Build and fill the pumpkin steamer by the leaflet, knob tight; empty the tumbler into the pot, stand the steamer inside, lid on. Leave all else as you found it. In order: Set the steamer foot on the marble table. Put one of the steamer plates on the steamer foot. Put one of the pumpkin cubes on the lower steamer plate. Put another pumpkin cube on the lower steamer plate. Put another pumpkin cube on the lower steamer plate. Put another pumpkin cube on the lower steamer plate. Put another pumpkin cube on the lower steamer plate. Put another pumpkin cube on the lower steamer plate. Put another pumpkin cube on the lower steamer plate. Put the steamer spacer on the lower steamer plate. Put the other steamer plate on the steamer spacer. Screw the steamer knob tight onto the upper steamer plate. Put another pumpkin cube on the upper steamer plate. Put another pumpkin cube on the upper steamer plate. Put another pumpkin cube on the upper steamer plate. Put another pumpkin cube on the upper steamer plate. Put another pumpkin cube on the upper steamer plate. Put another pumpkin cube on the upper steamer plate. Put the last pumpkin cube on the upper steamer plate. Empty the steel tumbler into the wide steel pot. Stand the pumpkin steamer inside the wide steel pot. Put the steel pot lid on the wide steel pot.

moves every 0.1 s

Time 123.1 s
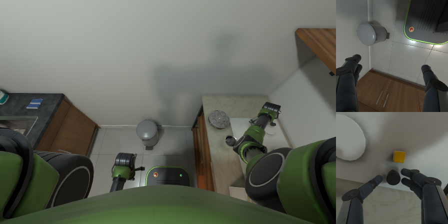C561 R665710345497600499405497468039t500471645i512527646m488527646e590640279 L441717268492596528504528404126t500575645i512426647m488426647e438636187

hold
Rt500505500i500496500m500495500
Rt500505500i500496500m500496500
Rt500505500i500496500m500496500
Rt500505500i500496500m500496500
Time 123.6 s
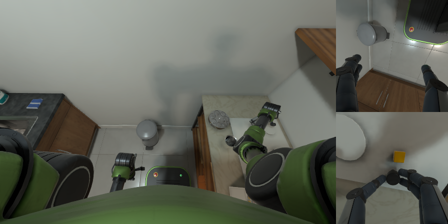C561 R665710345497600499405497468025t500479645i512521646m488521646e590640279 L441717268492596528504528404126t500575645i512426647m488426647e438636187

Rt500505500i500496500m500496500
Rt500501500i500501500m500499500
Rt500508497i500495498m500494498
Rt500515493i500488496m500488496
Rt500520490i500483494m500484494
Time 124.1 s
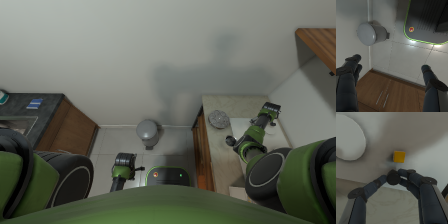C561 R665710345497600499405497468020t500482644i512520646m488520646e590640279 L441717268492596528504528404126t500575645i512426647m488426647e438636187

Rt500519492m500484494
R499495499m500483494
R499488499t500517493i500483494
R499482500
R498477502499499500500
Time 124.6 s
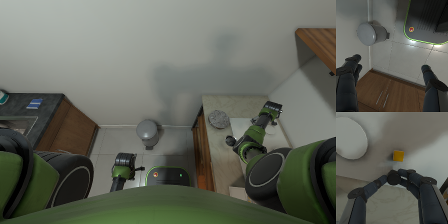C561 R665706345497600499405497468019t500483644i512520646m488520646e590640279 L441717268492596528504528404126t500575645i512426647m488426647e438636187

R497477504
R496479505
R496485505
R497491503
hold
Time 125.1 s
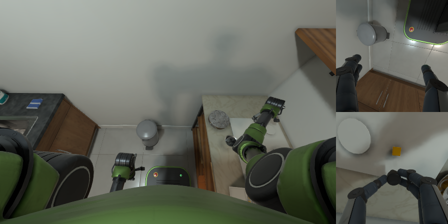C561 R664700347497600499406496467019t500483644i512520646m488520646e590640280 L441717268492596528504528404126t500575645i512426647m488426647e438636187

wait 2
R499497499 L499498499
R499492499e500494499 L499493499e501493500
R499484499e500486499 L499485499e501485500
R499475499e500478499 L499477499e501477500
R499468499e500474499 L499469499e500473499
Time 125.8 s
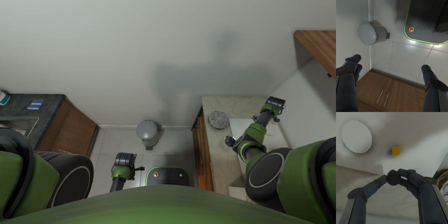C561 R664699347497600499406496467019t500483644i512520646m488520646e589640279 L441717268492596528504528404126t500575645i512426647m488426647e438636187

R499466499e500473499 L499468499e500472499
R499468499e500473500 L499470499e500472499
R499471499e500473500 L499473499e500473500
R499472499e500473500 L499473499e500473500
R499472499e500473500 L499473499e500473500
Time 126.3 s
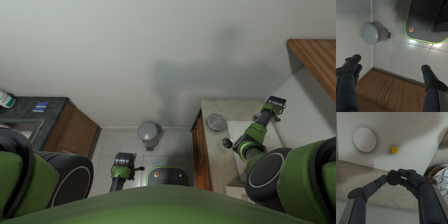C561 R664698347497600499406496467019t500483644i512520646m488520646e589640280 L441716268492596528504528404126t500575645i512426647m488426647e438636186

R499471499e500473500 L499472499e500473500
R499472499e500473500 L499474499e500473500
R499472499e500473500 L499473499e500473500
R499475499e500473500 L499476499e500473501
R499480499e500475500 L499481499e500476502
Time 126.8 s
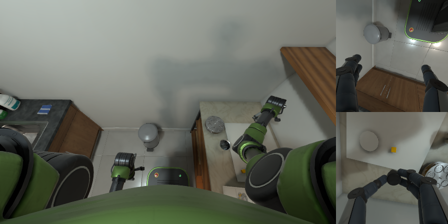C561 R664698347497600499406496467019t500483644i512520646m488520646e589640280 L441716268492596528504528404126t500575645i512426647m488426647e438636186

Re500483500
Rt500516494m500482493
hold
hold
R498498499
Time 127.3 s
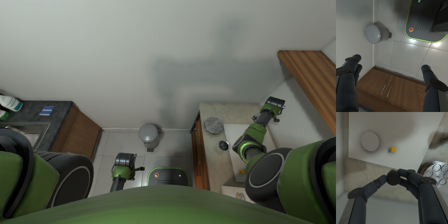C561 R664700347497600499406496467020t500482644i512520646m488519646e589640280 L441717268492596528504528404126t500575645i512426647m488426647e438636187

R491501499500498500500
R481504500500496500500
R466509502501492500500
R452512503501489500500
R440514504501487500500
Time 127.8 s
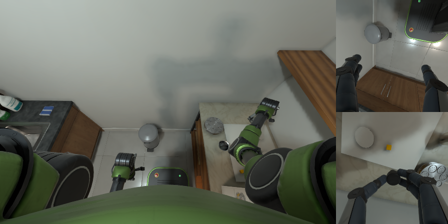C561 R655703348497600499408496461020t500482644i512519646m488519646e584644276 L441717268492596528504528404126t500575645i512426647m488426647e438636187

R433515505500485500500
R429516505500484500500
R428516505500484500500
R428517504500484500500
R428517505500484501500
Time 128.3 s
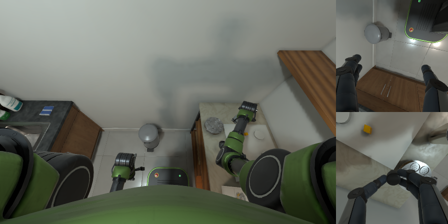C561 R628709350498600498419497442020t500482644i512519646m488519646e569651268 L441717268492596528504528404126t500575645i512426647m488426647e438636187

R429517505500484501500
R432518505501484501500
R442523503501487501500
R455528502500490501500
R473528501500494501500
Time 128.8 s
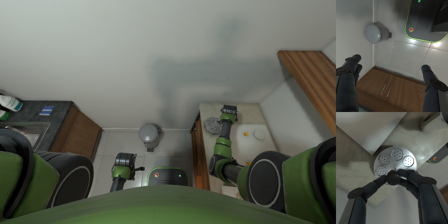C561 R602718352498600498432497426020t500482644i512519646m488519646e561654261 L441717268492596528504528404126t500575645i512426647m488426647e438636187

R486524501
R495515500
hold
hold
R500500499
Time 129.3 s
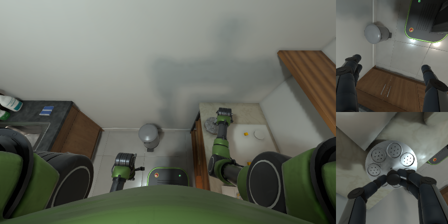C561 R598725353497600498434496425020t500482644i512519646m488519646e560654260 L441717268492596528504528404126t500575645i512426647m488426647e438636187

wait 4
R500500499
hold
hold
R501502499
R501504500500500499500
R502505500
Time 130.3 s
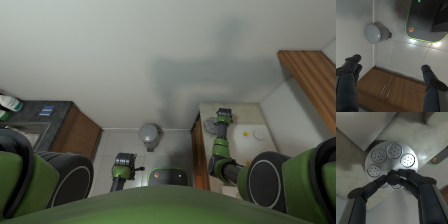C561 R599726353497600497434496425020t500482644i512519646m488519646e560654261 L441717268492596528504528404126t500575645i512426647m488426647e438636187

R501505500
R501505500
R500505499
R500505499
R500505499
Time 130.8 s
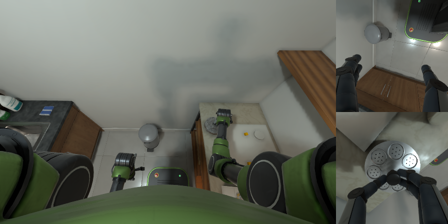C561 R599728353498600498434497425019t500482644i512519646m488519646e560654261 L441717268492596528504528404126t500575645i512426647m488426647e438636187

R500506499
R499508499
hold
R499508498
hold
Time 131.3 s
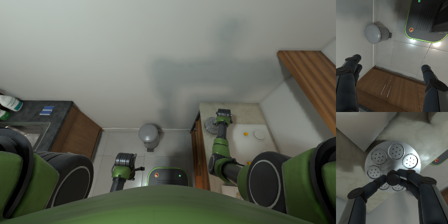C561 R600728354498600498434497425019t500482644i512519645m488518645e561654263 L441718269492596528504528404126t500575645i512426647m488426647e439636188

hold
R499503498
R499498498
R499492499
R500487499
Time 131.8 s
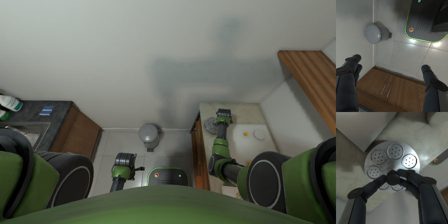C561 R599727353498600497434497425019t500482645i512519645m488518645e560654261 L441717268492596528504528404126t500575645i512426647m488426647e438636187

hold
R500494499
hold
hold
hold
R499503499
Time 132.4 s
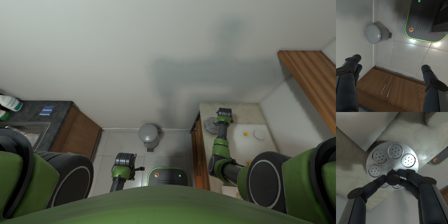C561 R599725353498600498434497425019t500482645i512519645m488518645e560654261 L441717268492596528504528404126t500575645i512426647m488426647e438636187

R498507499
R498508499500499500500
R499507499
R499505499
R500505499
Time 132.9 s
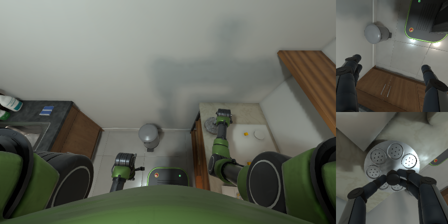C561 R599728353498600497435497424019t500482645i512519645m488518645e560654261 L441717268492596528504528404126t500575645i512426647m488426647e438636187

R500506499
R500507499
hold
hold
hold
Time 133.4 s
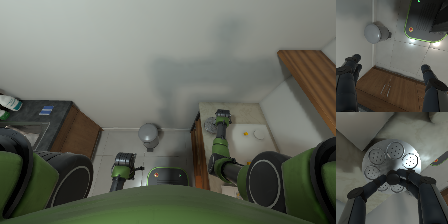C561 R599730353498600497435497424019t500482645i512519646m488518646e561654262 L441717268492596528504528404126t500575645i512426647m488426647e438636187

R500500499500517500500
R500500498500536500500
R500501498500555500500
R500501498500566500500
R500502498500572500500
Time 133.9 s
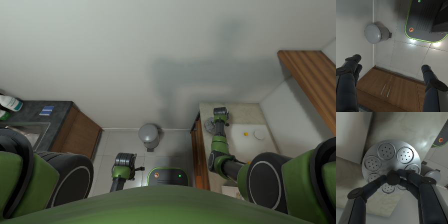C561 R599730352496600499407496464019t500482645i512519645m488518646e561652267 L441717268492596528504528404126t500575645i512426647m488426647e438636187

R500502498500575499500
R499503498499575499500
R499503498499575500500
R498503499499575500500
R498503499499576501500
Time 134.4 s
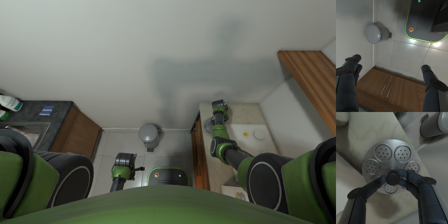C561 R599730352497600503417496555019t500482645i512519645m488518646e565646283 L441717268492596528504528404126t500575645i512426647m488426647e439636187

R498502499499576501500
R498502500499576501500t500518493m500485494
R498503500499575501500
R498503500499575502500
R498502500500575502500
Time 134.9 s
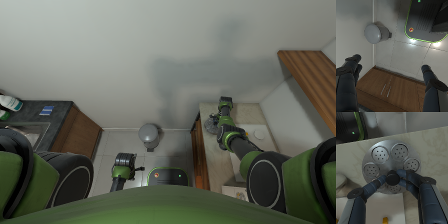C561 R599730352502600504508496600019t500481645i512518645m488518645e573638294 L441717268492596528504528404126t500575645i512426647m488426647e439636187

R498502501500576502500
R498503501501576501500
R499503502501576501500
R499503502501576501500
R500503502501576501500
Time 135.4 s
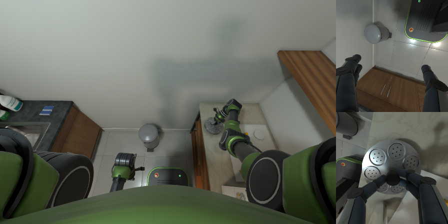C561 R598731352505600500595496532019t500481645i512518645m488518645e576642287 L441717268492596528504528404126t500575645i512426647m488426647e439636187

R500503502502576501500
R500503502502576501500
R501503502502576500500
R501503501502576500500
R502503501502576500500
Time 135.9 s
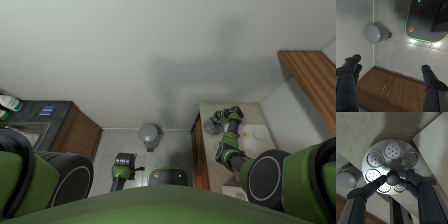C561 R598731353503600496581495441019t500481644i512518645m488518645e570650271 L441717268492596528504528404126t500575645i512426647m488426647e439636187

R502503501502575500500
R502503500502569499500
R502502500502560499500
R501502500502540499500
R501502500502522499500
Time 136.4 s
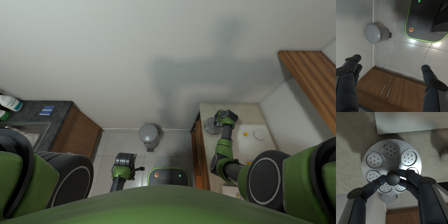C561 R599731353499600496492496400019t500481644i512518645m488518645e563654262 L441717268492596528504528404126t500575645i512426647m488426647e439636187

hold
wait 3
Rt500509497i500492498m500492498
Rt500499500i500499500m500499500
R501501500t500498500i500501500m500501500
Rt500497500i500502500m500502500
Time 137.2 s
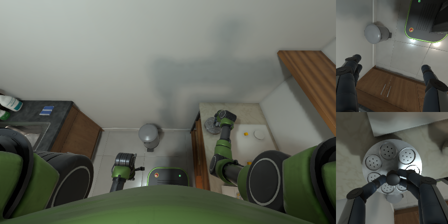C561 R599731353499600497485497401022t500480645i512519646m488519646e562654261 L441717268492596528504528404126t500575645i512426647m488426647e439636187

R501500500t500497500i500504500m500504500
R500499500499497500500t500495500i500505500m500505500
R499497500497483500500t500495500i500505500m500506500
R498497500495465500500t500496501i500503501m500504501
R498497500494447500500i500502501
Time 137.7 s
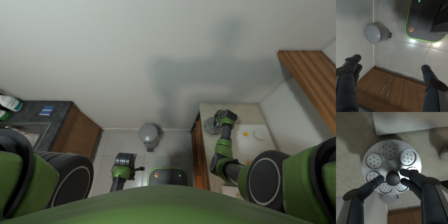C561 R598730353500600494500494400035t500474645i512525646m488526646e563653262 L441717268492596528504528404126t500575645i512426647m488426647e438636187

R497498501494435499500
R497497501495428498500
R496497500496426497500
R497497499496425496500
R497497498497425495500
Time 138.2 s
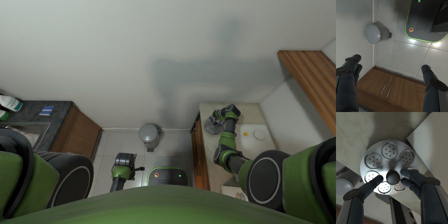C561 R598730352511599491575485436037t500473646i512526647m488527647e568650272 L441717268492596528504528404126t500575645i512426647m488426647e438636187

R498498497498425496500
R498498496499425498500
R499499496499426500500
R500499496499426500500
R501499496499426501500
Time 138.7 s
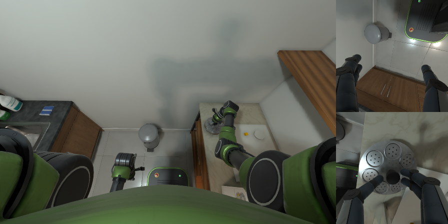C561 R598729352518598509588480544037t500473646i512526647m488527647e570647279 L441717268492596528504528404126t500575645i512426647m488426647e438636187

R501499496499425500500
R502499497499425500500
R502499498499425500500
R503499498499426500500
R502499499499426500500
